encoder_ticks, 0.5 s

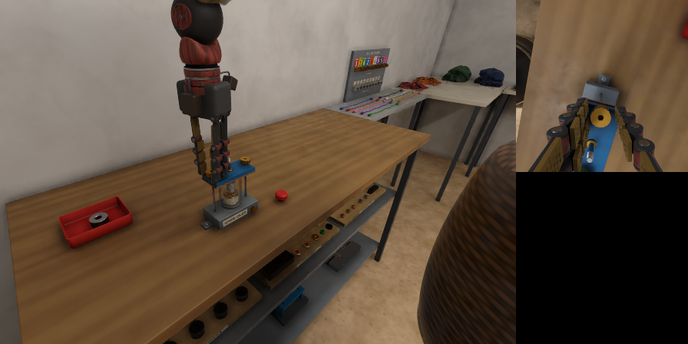R joints -36 27 36 80 0 37 -87, 525 360 149, 1 0 -100, 84 54 1, 34. Torso joints 376. Camera 52 501 409, 77 -42 -49, -47 -88 1
1638,2351,2460,2953,2045,2469,1063,34,376

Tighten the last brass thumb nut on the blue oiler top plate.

1638,2350,2459,2954,2048,2471,1030,10,376
